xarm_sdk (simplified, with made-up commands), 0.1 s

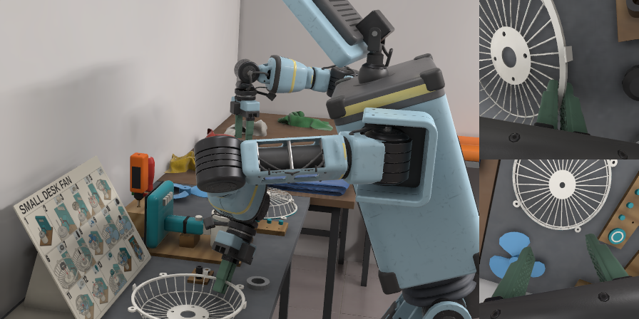R 470 -469 231, 0 0 -100, -59 80 0, 64. L 386 196 28, 22 46 -86, -37 -78 -51, 5. Base. Camera 86 1653 734, 18 -95 -26, -98 -19 5
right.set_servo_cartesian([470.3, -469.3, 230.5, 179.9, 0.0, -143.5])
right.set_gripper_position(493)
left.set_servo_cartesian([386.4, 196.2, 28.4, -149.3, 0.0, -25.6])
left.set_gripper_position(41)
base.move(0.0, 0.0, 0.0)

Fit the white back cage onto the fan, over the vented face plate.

right.set_servo_cartesian([470.1, -469.3, 231.0, 179.9, 0.0, -143.5])
left.set_servo_cartesian([387.4, 196.0, 42.4, -149.1, 0.0, -25.6])
left.set_gripper_position(1)
